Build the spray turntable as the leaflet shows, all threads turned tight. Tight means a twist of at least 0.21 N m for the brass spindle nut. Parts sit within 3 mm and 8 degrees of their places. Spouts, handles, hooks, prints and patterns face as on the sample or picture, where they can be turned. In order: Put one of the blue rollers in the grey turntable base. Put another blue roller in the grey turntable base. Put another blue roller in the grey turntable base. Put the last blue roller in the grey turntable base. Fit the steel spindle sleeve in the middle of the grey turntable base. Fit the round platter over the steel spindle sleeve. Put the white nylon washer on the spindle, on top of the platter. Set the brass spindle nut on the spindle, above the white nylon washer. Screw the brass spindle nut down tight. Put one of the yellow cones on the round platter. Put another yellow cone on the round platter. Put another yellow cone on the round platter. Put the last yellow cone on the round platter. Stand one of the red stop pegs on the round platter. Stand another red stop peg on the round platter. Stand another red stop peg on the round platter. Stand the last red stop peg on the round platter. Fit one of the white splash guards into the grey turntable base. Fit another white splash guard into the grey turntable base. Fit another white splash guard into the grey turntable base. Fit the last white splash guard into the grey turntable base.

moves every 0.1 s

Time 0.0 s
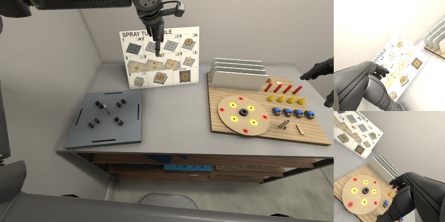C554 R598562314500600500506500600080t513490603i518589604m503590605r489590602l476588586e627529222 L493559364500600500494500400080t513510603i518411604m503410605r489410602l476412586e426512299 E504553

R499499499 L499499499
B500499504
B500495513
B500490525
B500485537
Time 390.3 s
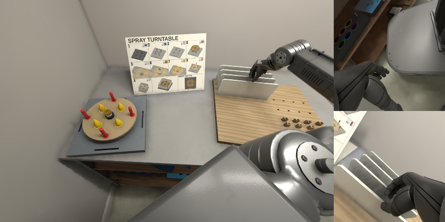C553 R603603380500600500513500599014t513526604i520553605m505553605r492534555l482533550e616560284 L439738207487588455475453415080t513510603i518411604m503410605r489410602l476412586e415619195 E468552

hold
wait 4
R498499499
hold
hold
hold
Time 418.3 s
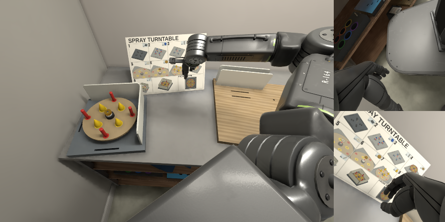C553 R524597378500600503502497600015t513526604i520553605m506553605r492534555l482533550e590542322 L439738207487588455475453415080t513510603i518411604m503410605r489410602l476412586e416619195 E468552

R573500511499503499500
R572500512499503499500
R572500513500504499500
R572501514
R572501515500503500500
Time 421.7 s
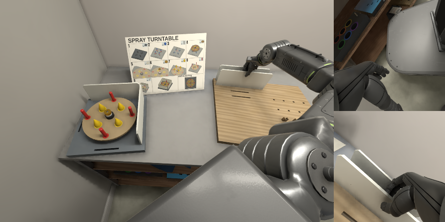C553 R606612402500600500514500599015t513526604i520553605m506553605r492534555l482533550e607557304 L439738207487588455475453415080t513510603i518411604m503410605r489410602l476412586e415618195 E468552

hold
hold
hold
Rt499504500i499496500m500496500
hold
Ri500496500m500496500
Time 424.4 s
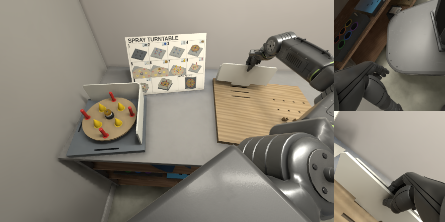C553 R605602401500600500513500599000t512534603i519546605m505546604r492534547l482535543e608557303 L439738207487588455475453415080t513510603i518411604m503410605r489410602l476412586e415618195 E468552

R461452486500490500500t506535477i496480489r500501500l500501499
R450456481500487500500
R443462479500485500500e501504496
R438469477500484500500
R435474477500483501500
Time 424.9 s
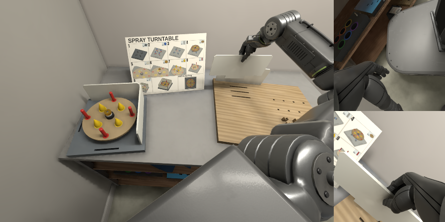C553 R588587395500600500498500600000t512534603i520546605m505546605r492535547l482535543e609558301 L439738207487588455475453415080t513510603i518411604m503410605r489410602l476412586e415618195 E468552

R434479476500483501500
R433482475500483501500
R432485475500483500500
R431487475500482500500
R430489475500482501500
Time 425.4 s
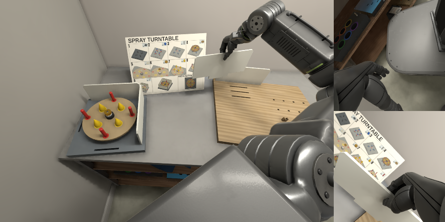C553 R559579385500600501473499596000t512534603i520546605m505546605r492535547l482535543e608556304 L439738207487588455475453415080t513510603i518411604m503410605r489410602l476412586e416619195 E468552

R430490475499482501500
R430492475499482501500
R430492474500482501500
R430494474500482501500
R430495474500482501500e478481524
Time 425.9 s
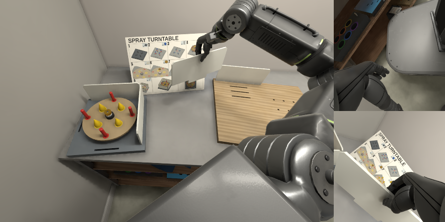C553 R532575375500600501450499587000t512534603i520546605m505546605r492535547l482535543e602550311 L439738207487588455475453415080t513510603i518411604m503410605r489410602l476412586e416619195 E468552

R430496474500482501500e475476525
R430496474500482501500e472476526
R431496475500482501500e467476527
R431497474499482501500e463476527
R430497475500482501500
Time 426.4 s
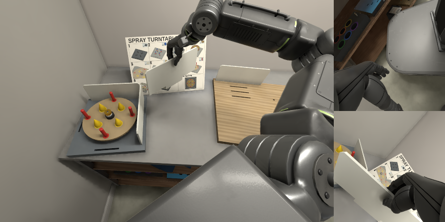C553 R507574366499600501432499573000t512534603i520546605m505546605r492535547l482535543e591541322 L439738207487588455475453415080t513510603i518411604m503410605r489410602l476412586e416619195 E468552

R430498474500482501500
R430498474500482501500
R430498474500482501500
R430498475500482501500e446483520
R430498475500482501500e444484517
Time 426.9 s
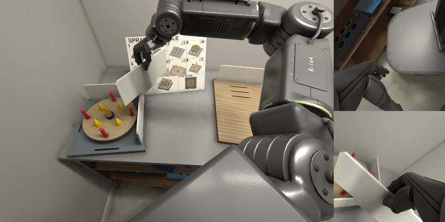C553 R476573355499600501415498552000t512534603i520546605m505546605r492535547l482535543e571533331 L440738207487588455475453415080t513510603i518411604m503410605r489410602l476412586e416618195 E468552

R431498474499482501500t505535478r499501499
R431498474500482501500
R431498474500482501500
R431498475500482501500e436497505
R430498475500483502500e434499501
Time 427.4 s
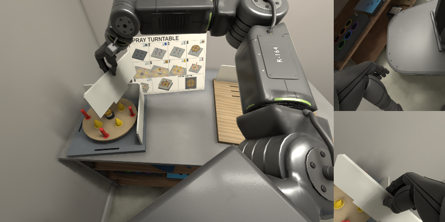C553 R449572345499600501404499529000t512533603i520546605m505546605r491536547l481536542e547529336 L440738207487588455475453415080t513510603i518411604m503410605r489410602l476412586e416618194 E468552

R430498475500483502500
R431498474500482501500
R431499475500482501500
R433504475500483501500
R436512477500484502500e435520482
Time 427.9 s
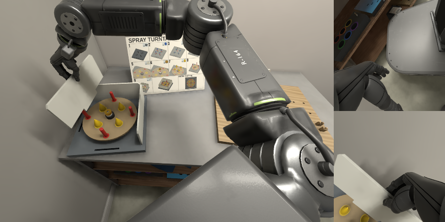C553 R421572335499600500400499505000t512533603i520546605m505546605r491536547l481536542e520532333 L440738207487589455475453415080t513510603i518411604m503410605r489410602l476412586e416618194 E468552

R448530480500487502500e447526484
R461547486500490502500e459530487
R470559496500494501500
R474561505
R478555509500498501500
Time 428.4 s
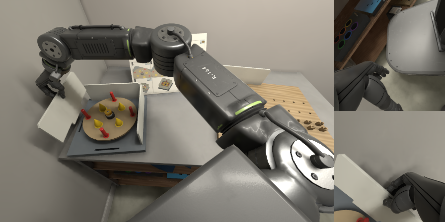C553 R404589331498600499400498491000t512533603i520546605m505546605r491536547l481536542e502544327 L440738207487589455475453415080t513510603i518411604m503410605r489410602l476412586e416618195 E468552

R483545509
R491529506
R497515503
hold
hold
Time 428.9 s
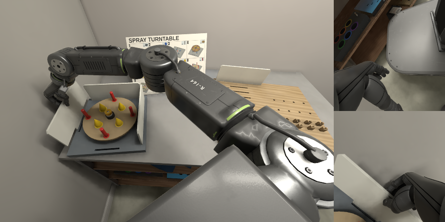C553 R399601333497600499401497490000t512533603i520546605m505546605r491536547l481536542e496553323 L440738207487589455475453415080t513510603i518411604m503410605r489410602l476412586e417618194 E468552

hold
hold
Rt506535479i495480489m499481488
hold
R503499500
hold
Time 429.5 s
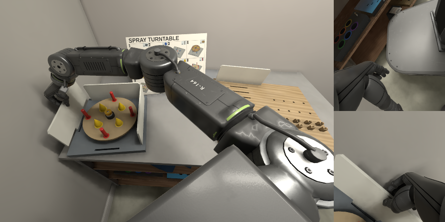C553 R399601333497600499400497490000t512533604i520545605m505546605r491536547l481536542e496553323 L440738207487589455475453415080t513510603i518411604m503410605r489410602l476412586e416618194 E468552

R503499500
hold
hold
R501504502497503500500
R500509504495504499500
R500511504495504499500
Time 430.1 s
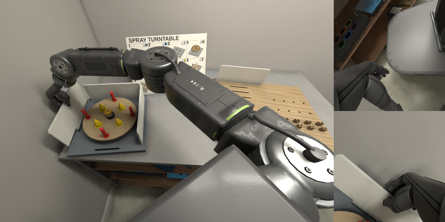C553 R399603334498600497400497493000t512533604i520545605m505546605r491536547l481536542e496554323 L440738207487589455475454415080t513510603i518411604m503410605r489410602l476412586e416618195 E468552

R500510502
R501508501
R501507501t507535478
R502505502
R502503503501500501500
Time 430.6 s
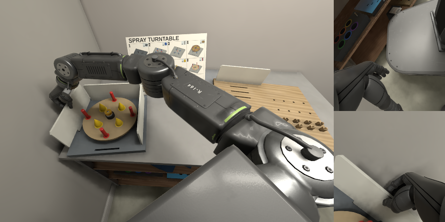C553 R399606335498600494400498495000t512533604i520545605m505546605r491536547l481536542e495557322 L440738207487589455475454415080t513510603i518411604m503410605r489410602l476412586e416618195 E468552

R502504500503500501500
R502506497505500501500
R502506496
hold
hold
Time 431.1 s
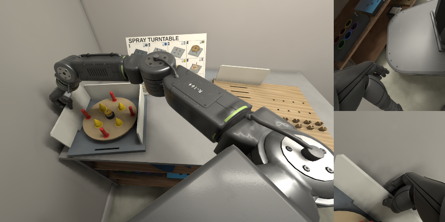C553 R399607334496600499400496495000t512533604i520545605m505546605r491536547l481536542e495557323 L440738207487589455475454415080t513510603i518411604m503410605r489410602l476412586e416619195 E468552

hold
hold
R502498500
R502492500
R502491500
hold
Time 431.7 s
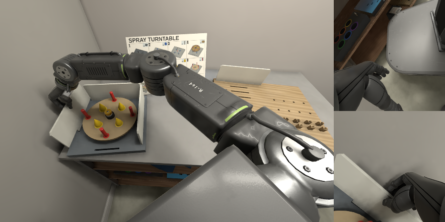C553 R399606334497600499400497495000t512533604i520545605m505546605r491536547l481536542e496555323 L440738207487588455475453415080t513510603i518411604m503410605r489410602l476412586e417618194 E468552

hold
hold
hold
hold
R502500498503499500500e500495500
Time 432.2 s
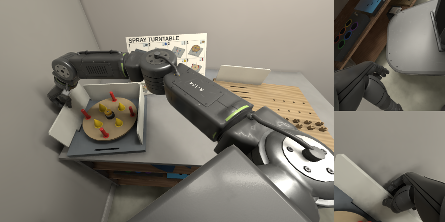C553 R399605334497600499400497495000t512533604i520545605m505546605r491536547l481536542e496555323 L440738207487589455475453415080t513510603i518411604m503410605r489410602l476412586e416618194 E468552

R502500495505498500500
R502500495506499500500
R502501495505499501500
hold
R502500498502500500500
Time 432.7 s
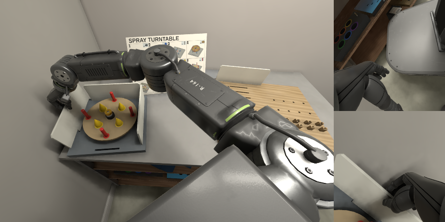C553 R399606333496600505400497493000t512533604i520545605m505546605r491536547l481536542e497553324 L440738207487589455475454415080t513510603i518411604m503410605r489410602l476412586e417619195 E468552

R501499499501500500500
hold
hold
hold
R502501498
R502502496501500500500
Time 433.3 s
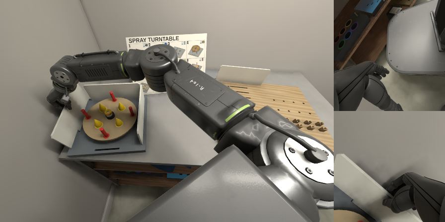C553 R399606332497600506400497493000t512533604i520545605m505546605r491536547l481536542e497553324 L440738207487589455475453415080t513510603i518411604m503410605r489410602l476412586e417619195 E468552

R502503495
R502503496
R501503500498500500500
R501504504496500500500
R501503504496500500500
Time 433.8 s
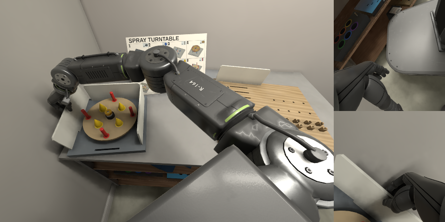C553 R399608332497600505400497493000t512533604i520545605m505546605r491536547l481536542e497554324 L440738207487589455475454415080t513510603i518411604m503410605r489410602l476412586e417619195 E468552

hold
hold
hold
hold
R503502502498500501500
